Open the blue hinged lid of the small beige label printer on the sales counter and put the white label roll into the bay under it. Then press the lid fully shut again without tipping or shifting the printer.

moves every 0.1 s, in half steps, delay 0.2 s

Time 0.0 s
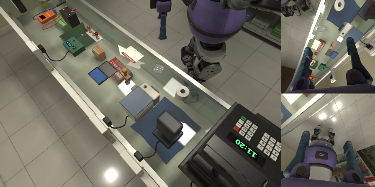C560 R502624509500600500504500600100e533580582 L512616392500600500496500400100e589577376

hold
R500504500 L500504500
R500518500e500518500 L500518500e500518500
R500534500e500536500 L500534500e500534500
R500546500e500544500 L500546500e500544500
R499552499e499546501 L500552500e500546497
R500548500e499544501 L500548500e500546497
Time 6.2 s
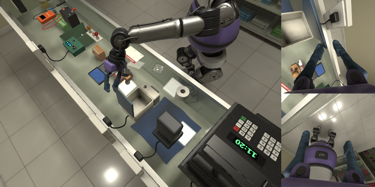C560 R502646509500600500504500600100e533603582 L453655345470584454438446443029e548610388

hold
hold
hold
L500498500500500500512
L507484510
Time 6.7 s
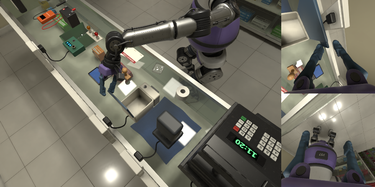C560 R502646509500600500504500600100e533603582 L451655343470584454437447443029e545612390

L518468522501500499535
L542458534504500493500
L565460539507502490515
L593492530512502487500
L615530518517500485507
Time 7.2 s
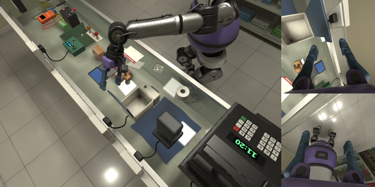C560 R502646509500600500504500600100e533603582 L460647350473586457435451442072e554605387

L625548514518500484500
L625550514519500483507
L626550515519500483500
L619548514517500483507
L585536509512500487500
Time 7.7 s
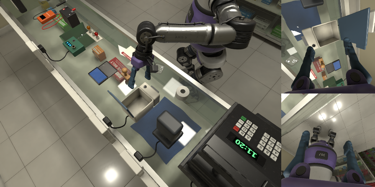C560 R502646509500600500504500600100e533603582 L494657355485595472429469436086e582614369

L551522507508500491500
L536516506505500491500e512548487
L535514503505500491500e505556489
L535514500506498494500e503574489
L533514503506500494500e496580493
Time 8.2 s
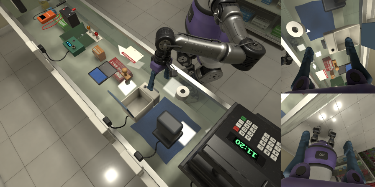C560 R502646509500600500504500600100e533603582 L509664357492598479427480435093e591632362

Re500502500 L530514506e494570497
L528516505503500494506e503546500
L527514501503498494500e516518498
L521508501503500497500e517500497
L518508504503500497500e517498497
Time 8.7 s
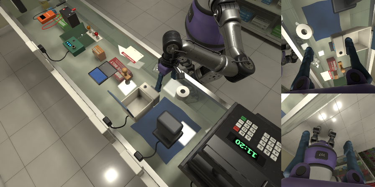C560 R502646509500600500504500600100e533603582 L518667358495598483426485434095e592649361

L517508502503500497500e513500498
L517508502503500497500e513502498
L517508502503500497500e513500498
L518510501503500497500e514504500
L518510501503500497500e514506500
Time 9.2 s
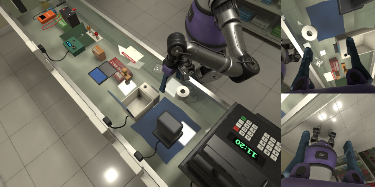C560 R502646509500600500504500600100e533603582 L523669359498599485426489434099e596649361

L517508502e514502500
L517508502503500497500e517502500
L517508502e514500500
L517508502503500497500
L523514502503500497500
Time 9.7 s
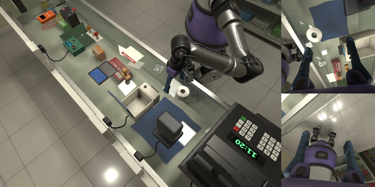C560 R502646509500600500504500600100e533603582 L527672359500599488426491434099e601650361

L543540505506500494500
L558558506507500493500
L548550504506500494500
L530532503504500496500
L514518502
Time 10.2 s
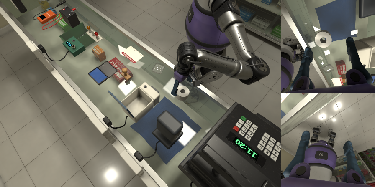C560 R502646509500600500504500600100e533603582 L539682360504600492425498433099e611657363

hold
hold
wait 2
L499504501
L500520506501500499500e503514503
L502540510501500499496e506524506
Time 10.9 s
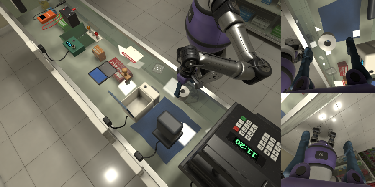C560 R502646509500600500504500600100e533603582 L540685361505600493425499433099e612658363

L500554508e511518505
L500558506500500500491
L500552503
L500540500
L500522500
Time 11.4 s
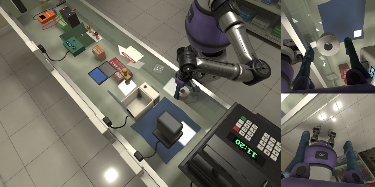C560 R502646509500600500504500600100e533603582 L540697363506600493425500433090e615662365

hold
hold
L500500500500500500468
hold
hold
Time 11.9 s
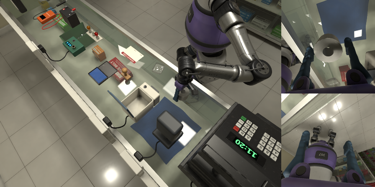C560 R502646509500600500504500600100e533603582 L541701363506600493425500433090e616662365

hold
hold
hold
L499480499
L496458499
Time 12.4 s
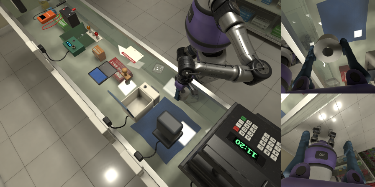C560 R502646509500600500504500600100e533603582 L541701363506600493425500433069e616662365

L493432499
L487412496
L473414491e456452486
L460424487e456436486
L442438483e442440489
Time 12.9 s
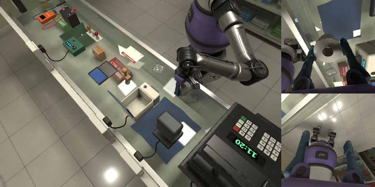C560 R502646509500600500504500600100e533603582 L537683361506600494425500433069e608656363

L410462475e416448495
L387486468500500500500e402450501
Re501498501 L380496466e401440511
L382500465e402426522
L380496461e395414538
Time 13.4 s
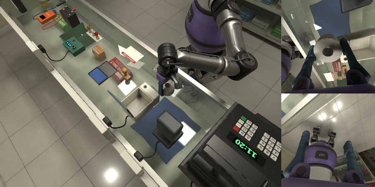C560 R502646509500600500504500600100e533603582 L512674355508600495425503434069e585640362

L386500463e388420554
L399500464499498504500e389440565
L421504472e407474560
L457516484497500503500e447496535
L486526492e486502512
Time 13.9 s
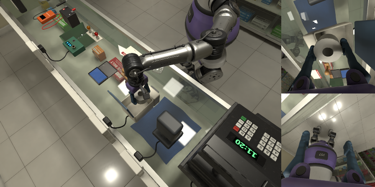C560 R502646509500600500504500600100e533603582 L483674346507600495426502433069e554623377

hold
hold
hold
L500500500
hold
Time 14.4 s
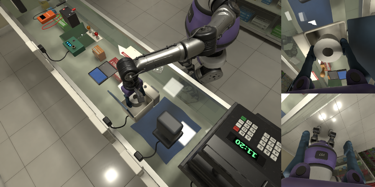C560 R502646509500600500504500600100e533603582 L481677345506600494426501433069e552623379

hold
L500514500
L500532500
L500548500499500501500
L500558500e500508494
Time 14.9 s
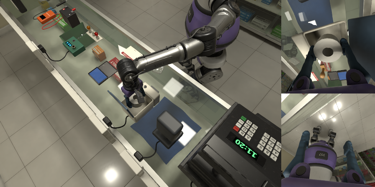C560 R502646509500600500504500600100e533603582 L481681345506600494426501433069e552625378

L501560501e496506499
L499556501e494510500
L500546500e493508502
L500534500
L500522500
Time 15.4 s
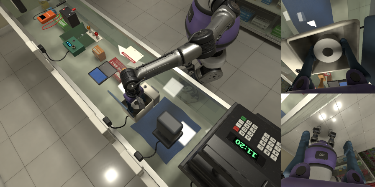C560 R502646509500600500504500600100e533603582 L481697345506600494426500433069e551627378

L500514500499500499511
L500508500
L500502500
hold
hold
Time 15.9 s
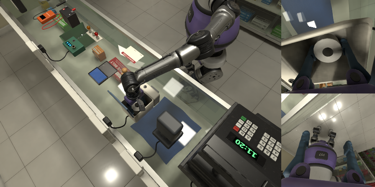C560 R502646509500600500504500600100e533603582 L481700345506600493426500433080e550629378

hold
L501480501
L501458501
L501434501500500500497
L501416501499500501493
L496406504497500503500
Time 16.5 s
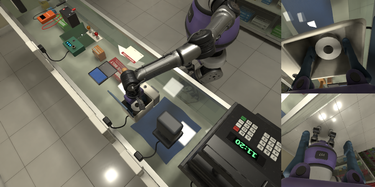C560 R502646509500600500504500600100e533603582 L481694345506600493426500433080e552625378

L490406507494500506491
L475414512485500513500
L462426514478500520491
L457436517477500522500
L452442518475500523490
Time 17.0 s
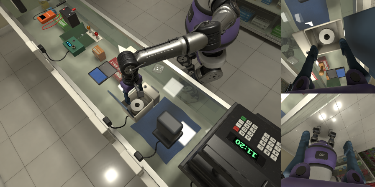C560 R502646509500600500504500600100e533603582 L477669347497599485426488434060e556614380

L452446518475498523500
L452446515475498523492
L449456507475500523500
L448470497479500522500
L453498480488500513500
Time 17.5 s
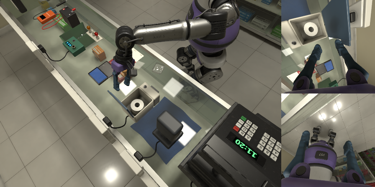C560 R502646509500600500504500600100e533603582 L464653352477589462433457440038e556607384

L461522468
L471530467
L480522475
L490514488
hold
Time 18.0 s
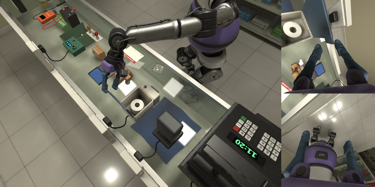C560 R502646509500600500504500600100e533603582 L453655345470584455437447443038e548611388

hold
hold
L514498511497500503489
L530498526494498506483
L545500537492498509500
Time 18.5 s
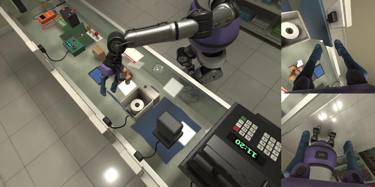C560 R502646509500600500504500600100e533603582 L453656345470584454437446444038e549611387

L551510543492500509500
L549522544490500510500e563482474
L548530543490500510500
L545538540490500510500
L538546536490500510500
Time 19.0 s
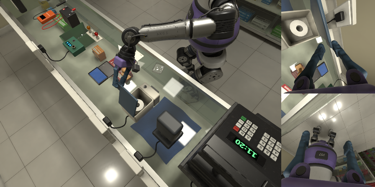C560 R502646509500600500504500600100e533603582 L465659356462576447443436449021e567605379

L532554530492500509500
L525554523492500509503
L519550515495500509500
L513546510496500507506
L507540507494500506500
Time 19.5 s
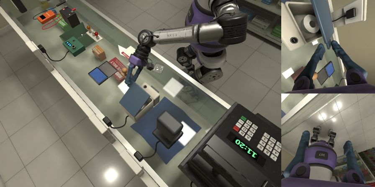C560 R502646509500600500504500600100e533603582 L475673364455567441450426455021e572608374

L503532503494500503503
L501526501497500503500
L501520501497500503500
L509512508497500503500
L516502515499500501491
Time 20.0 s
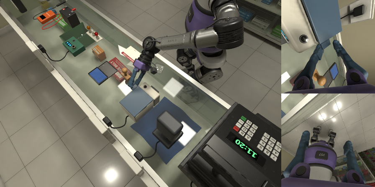C560 R502646509500600500504500600100e533603582 L476682365452562438453422458030e569611374

L523484516504498496500
L529468513511498488477
L523462497516500480500
L514464477522500474487
L507478460526500472500
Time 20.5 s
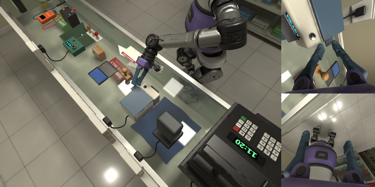C560 R502646509500600500504500600100e533603582 L482678369455567441450426455004e575610373

L506492450526500472500
L506504448522500474500
L504512455518500478500
L502524472511500488500
L501534487
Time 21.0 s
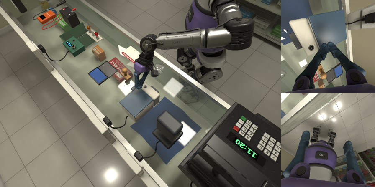C560 R502646509500600500504500600100e533603582 L484675357475588459434453441000e575611372

L501528496500500500500
L500516500
L500508500
hold
hold
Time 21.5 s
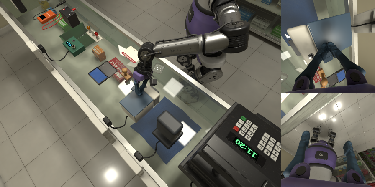C560 R502646509500600500504500600100e533603582 L484680354478590462433457439000e574613371

hold
L502494504500500500510
L504476507499500499534
L510450515
L519434526496498499540
L529432536491496497533
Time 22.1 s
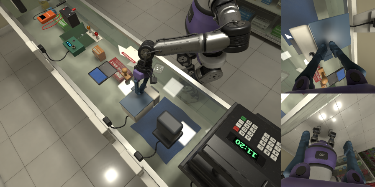C560 R502646509500600500504500600100e533603582 L486673357478589461433457440045e576611372

L537440546487494496540
L537448549486494498528
L535454544486494498513
L526466533489494497500
L518478522494496497500
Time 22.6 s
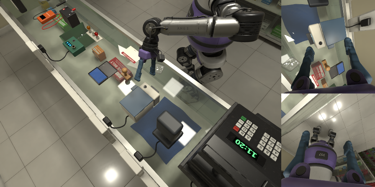C560 R502646509500600500504500600100e533603582 L495659368481585450435451442100e582602375

L509490511
hold
hold
hold
hold
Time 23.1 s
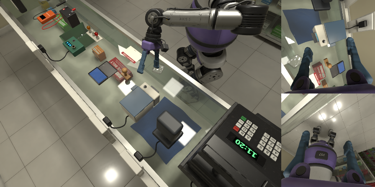C560 R502646509500600500504500600100e533603582 L497656371483584448435451442100e582599377

hold
hold
hold
hold
hold
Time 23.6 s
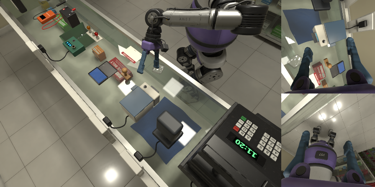C560 R502646509500600500504500600100e533603582 L497656371483584448435451442100e582599377

done
